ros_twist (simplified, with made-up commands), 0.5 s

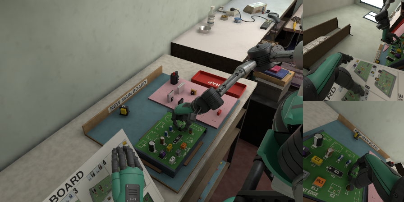R 439 -11 60, 3 1 -100, 100 -4 3, 12, tips 15 28 124, 17 65 125, 7 44 65, -10 42 58, -22 41 52. L 396 362 220, 74 -33 -59, -27 65 -71, 96, tips 15 12 123, 21 -106 124, 4 -106 125, -13 -107 122, -28 -104 102. Base. Camera 106 604 765, 48 -61 -63, -80 -60 -3

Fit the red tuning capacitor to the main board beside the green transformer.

right_twist: {linear: {x: 0.000, y: -0.001, z: 0.071}, angular: {x: 0.00, y: 0.00, z: 0.00}}
right_gripper: {position: 0.017}
right_thumb: {thumb_x: 0.000, thumb_y: 0.000, thumb_z: 0.000}
right_index: {index_x: -0.002, index_y: -0.001, index_z: 0.000}
right_middle: {middle_x: 0.000, middle_y: 0.000, middle_z: 0.012}
right_ring: {ring_x: 0.000, ring_y: -0.002, ring_z: 0.011}
right_little: {little_x: 0.001, little_y: -0.001, little_z: 0.009}
left_twist: {linear: {x: 0.000, y: 0.000, z: 0.000}, angular: {x: 0.00, y: 0.00, z: 0.00}}
left_gripper: {position: 0.096}
left_thumb: {thumb_x: 0.000, thumb_y: 0.000, thumb_z: 0.000}
left_index: {index_x: 0.000, index_y: 0.000, index_z: 0.000}
left_middle: {middle_x: 0.000, middle_y: 0.000, middle_z: 0.000}
left_ring: {ring_x: 0.000, ring_y: 0.000, ring_z: 0.000}
left_little: {little_x: 0.000, little_y: 0.000, little_z: 0.000}
cmd_vel: {linear: {x: 0.000, y: 0.000}, angular: {z: 0.000}}
